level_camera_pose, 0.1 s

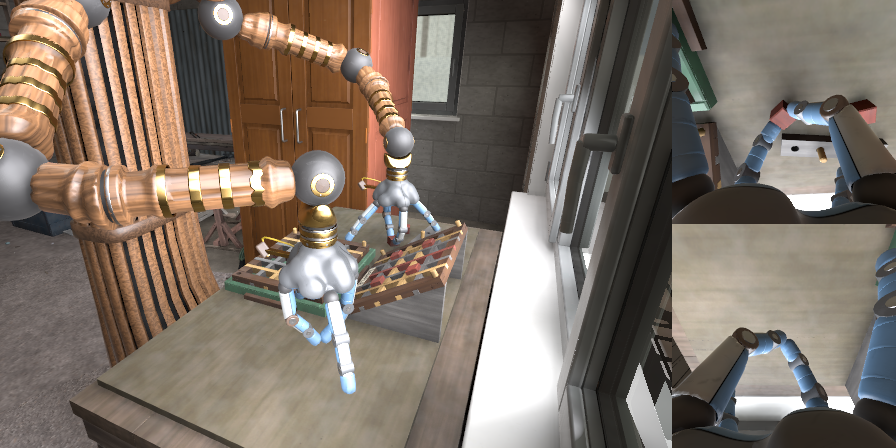R -30 443 572, 0 100 0, 94 1 35, 0, tips 0 -9 178, 131 0 169, 0 7 178, -131 0 169. L 170 488 1092, 0 100 0, -25 0 97, 20, tips 0 20 178, 140 0 162, 0 -20 178, -140 0 163. Base. Camera 531, 0 38 93, 100 1 0
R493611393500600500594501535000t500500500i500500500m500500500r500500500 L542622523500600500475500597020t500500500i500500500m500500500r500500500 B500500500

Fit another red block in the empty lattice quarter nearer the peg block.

Rt500503499m500497498 L542619523500600501474499596005t500476485i492500506m500534476r508500506
